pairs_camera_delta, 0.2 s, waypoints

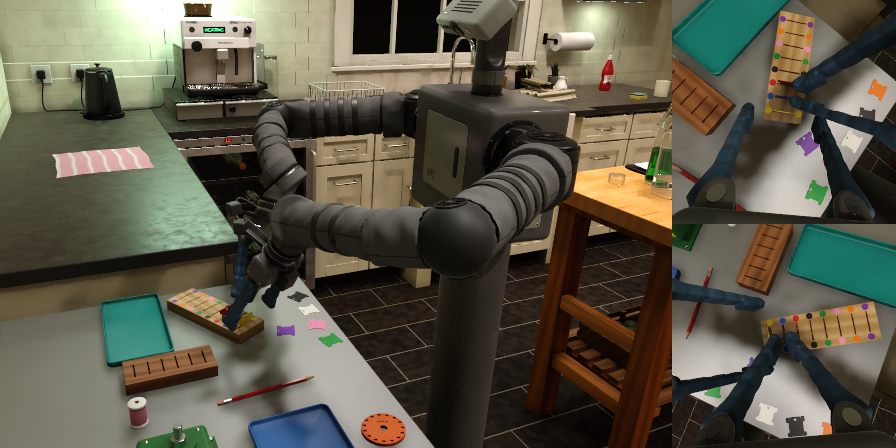R -187 141 1184, -32 95 -5, -79 -24 56, 8. L -166 167 1149, -42 68 60, 60 -29 75, 92. Camera 1493, 2 -93 -37

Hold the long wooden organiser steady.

R: position x=-5 y=+13 z=-1 rotation rx=+0.1 ry=+0.1 rz=-0.2 grip=+1 | L: position x=-9 y=+31 z=+19 rotation rx=+0.0 ry=-0.2 rz=-0.3
